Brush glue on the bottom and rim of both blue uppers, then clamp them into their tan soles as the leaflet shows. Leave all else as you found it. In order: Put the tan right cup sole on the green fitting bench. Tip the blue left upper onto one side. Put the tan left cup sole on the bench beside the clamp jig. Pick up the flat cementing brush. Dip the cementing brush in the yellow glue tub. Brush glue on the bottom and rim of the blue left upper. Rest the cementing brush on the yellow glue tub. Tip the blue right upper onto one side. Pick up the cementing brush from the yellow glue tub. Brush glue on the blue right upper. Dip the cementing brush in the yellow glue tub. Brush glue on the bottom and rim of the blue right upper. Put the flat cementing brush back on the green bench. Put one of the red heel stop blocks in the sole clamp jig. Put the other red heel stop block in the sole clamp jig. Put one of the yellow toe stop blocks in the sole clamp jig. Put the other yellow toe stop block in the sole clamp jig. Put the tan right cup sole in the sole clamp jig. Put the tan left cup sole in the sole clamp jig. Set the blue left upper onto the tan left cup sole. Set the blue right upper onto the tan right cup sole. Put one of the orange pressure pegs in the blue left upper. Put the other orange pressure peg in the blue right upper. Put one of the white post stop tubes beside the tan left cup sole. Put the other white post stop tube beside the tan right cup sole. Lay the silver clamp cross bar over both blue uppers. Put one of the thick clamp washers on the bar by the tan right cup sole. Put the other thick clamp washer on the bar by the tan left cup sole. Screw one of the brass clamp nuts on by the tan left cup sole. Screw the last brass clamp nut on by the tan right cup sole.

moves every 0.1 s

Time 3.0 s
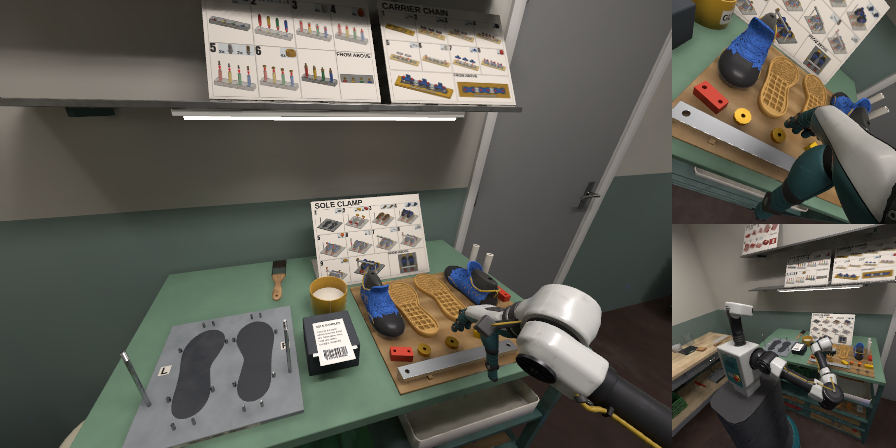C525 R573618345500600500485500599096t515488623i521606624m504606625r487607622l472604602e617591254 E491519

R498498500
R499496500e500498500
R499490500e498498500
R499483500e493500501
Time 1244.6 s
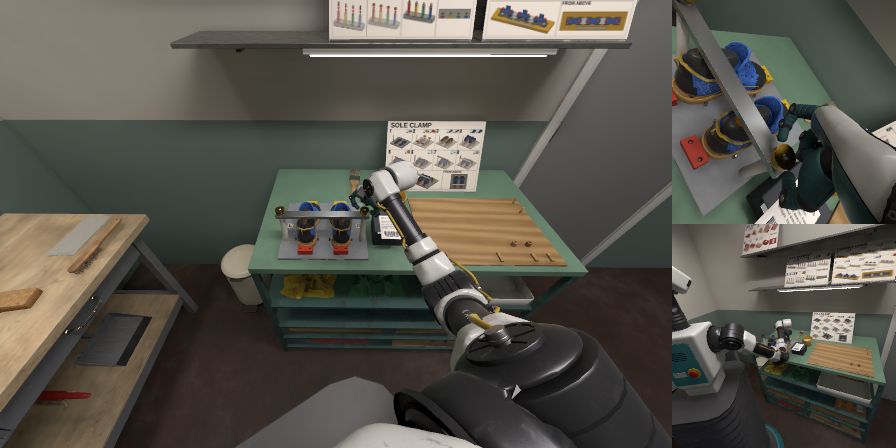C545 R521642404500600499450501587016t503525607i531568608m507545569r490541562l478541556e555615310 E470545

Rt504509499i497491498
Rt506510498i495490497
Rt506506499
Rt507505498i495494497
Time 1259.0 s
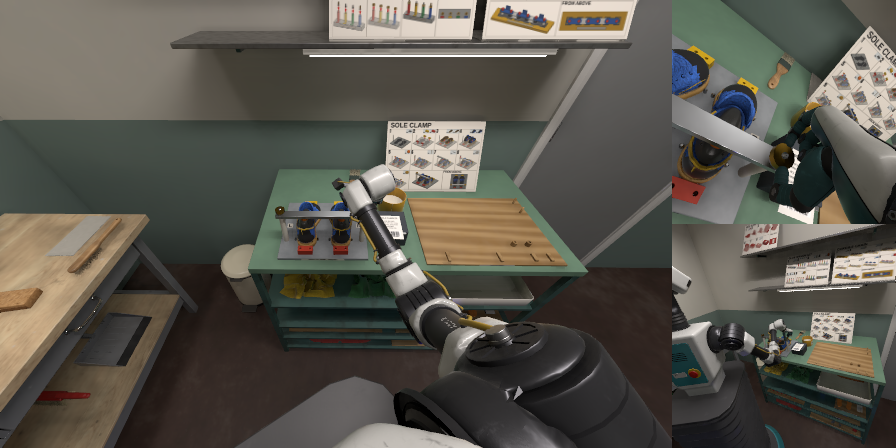C545 R522642404499600499512501599014t515526607i518567608m507545563r490543556l478542551e542621307 E470545

R499498499500509500500
R499498499500496500500
R499498499
hold
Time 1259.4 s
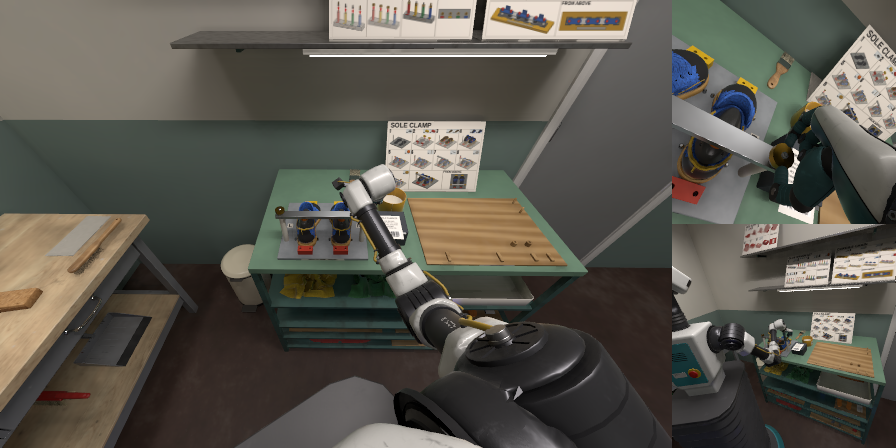C545 R522642404499600499510501600014t516526607i518566608m507545563r490543556l478542551e541621307 E470545

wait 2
R499498499500500500500t502503499i501496499
Rt501500500i500499500
Rt500498500i500502500
Rt499495500i499504499
Rt499495501i499504500
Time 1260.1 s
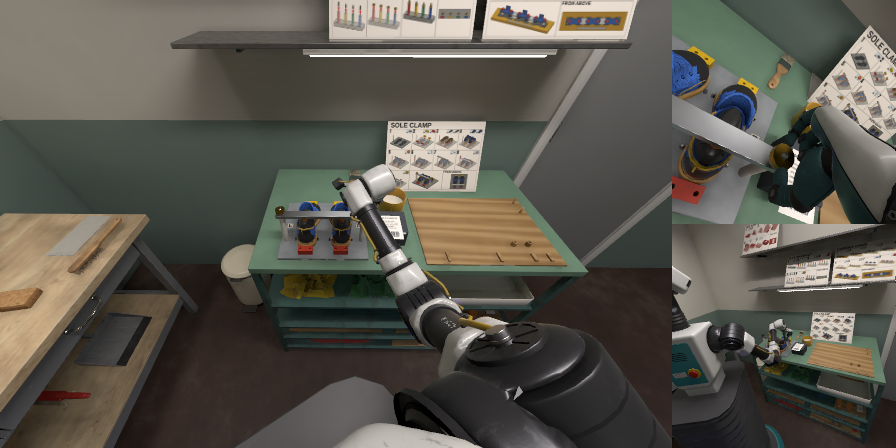C545 R522642404499600499510501600018t515524607i518569608m507545563r490543556l478542551e542621307 E470545

Rt500497500
Rt501500499i500502500m500499505r500498503l501499504
Rm500500506r501497504l500499503
Rm500500506r500498506l501498506
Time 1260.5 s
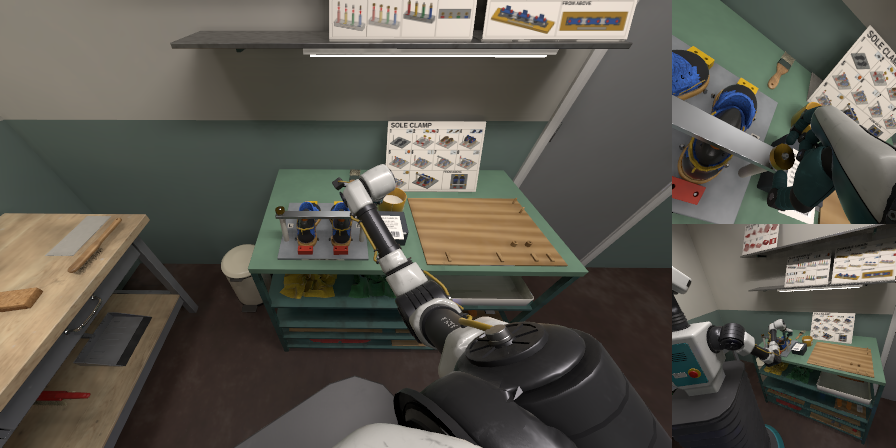C545 R522642404499600499510501600021t516521606i517572608m507544567r490541559l478541553e542621307 E470545

Rt501500500m500500506l500500503
Rm500499505l500500503
Rr500500502l500500502
Rr500500502
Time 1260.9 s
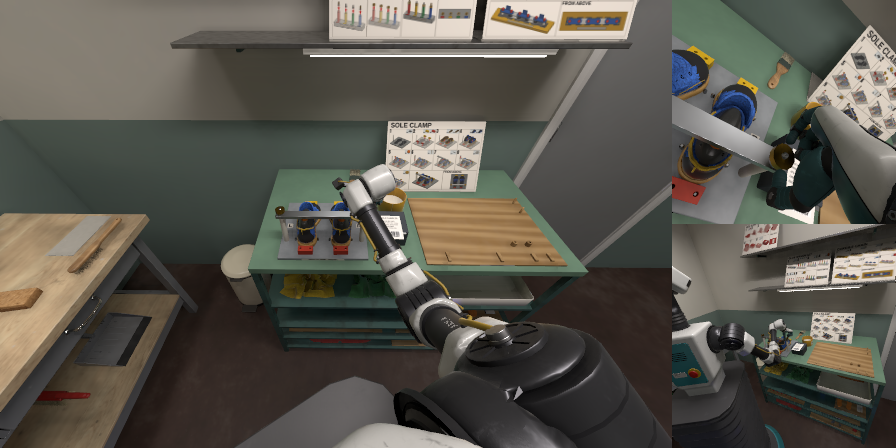C545 R522642404499600499510501600021t516521606i517572608m507543573r490540563l478540557e542621307 E470545

R500498498500498500500m500500501r500500502
R499498498500491500500r500500502l501500501
R499498499500483500500
R499498500501479500500
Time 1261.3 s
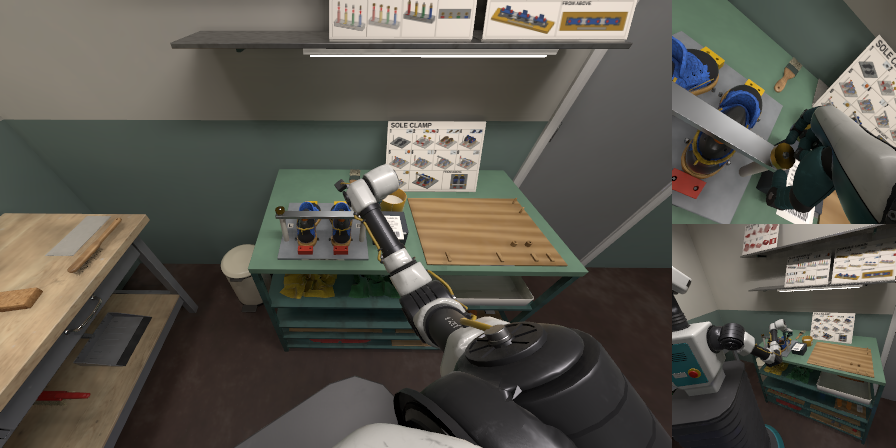C545 R522642403500600499497501600021t516521606i517572608m507543574r490540565l479540559e545620307 E470545

R500497500501478500500l500499501
R499498499500478501500
R499498498500478501500
R499498499500484500500
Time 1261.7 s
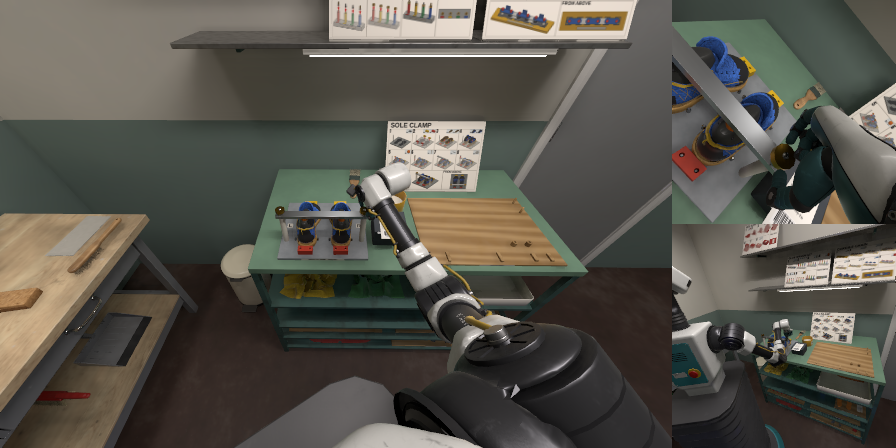C545 R521642404499600499466501594021t516521606i517572608m507543574r490540566l478539560e552617308 E470545

R500498499500493500500
R499498499
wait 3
R499498499
hold
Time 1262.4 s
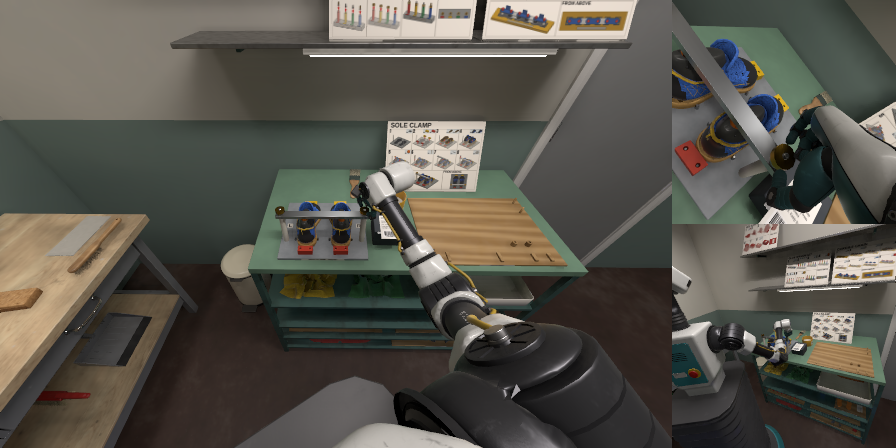C545 R521642404499600499460501592021t516521606i517572608m507543574r490540566l478539560e553617309 E470545

hold
Rt501502500i500498500
Rt501505500i500495500
Ri500495500
Rt500499500i501495500
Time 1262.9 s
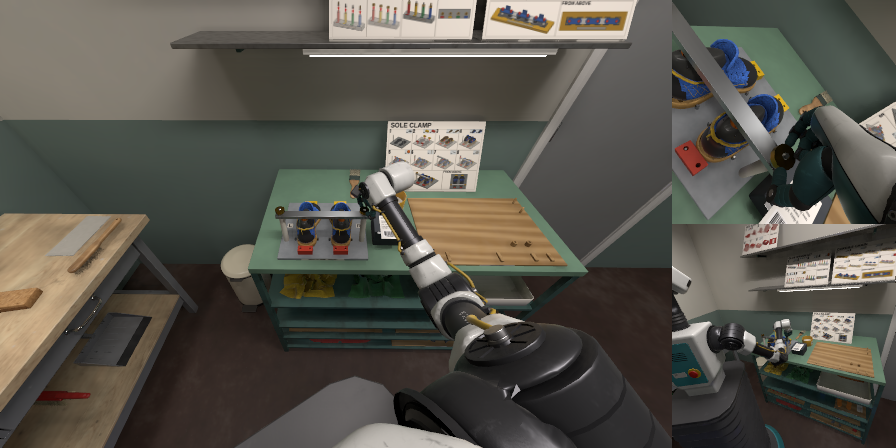C545 R521642404499600499460501592017t517524607i517568608m507543574r490540566l478539560e553617309 E470545

hold
Rt500501499i501498499l501500499
Rt500505499i500496498m500500497r500500497l501501498
Rt500503499i500498498l501500497
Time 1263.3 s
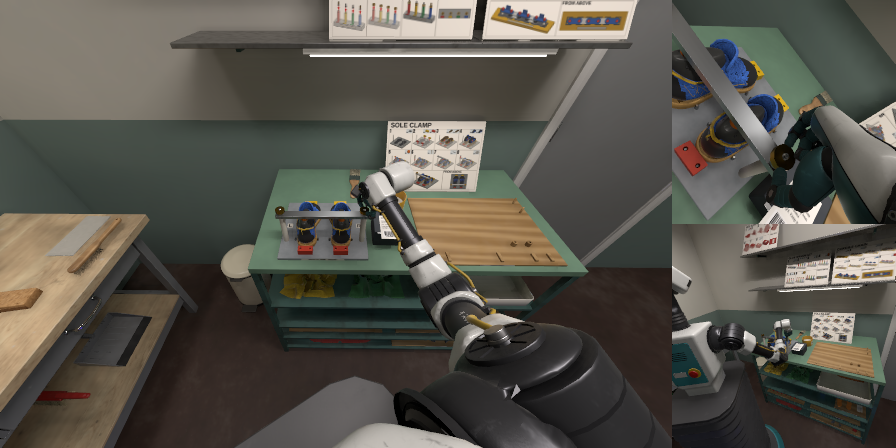C545 R521642404499600499461501592016t517524606i517566607m507543573r490540564l479539558e553617309 E470545

Rt500503499i500497499m500500497r500500497l501500497
Rt500503499m500500497r500500497l500500498
Rm500500497l500500498
Ri501496499m500500497r500501497l500501498
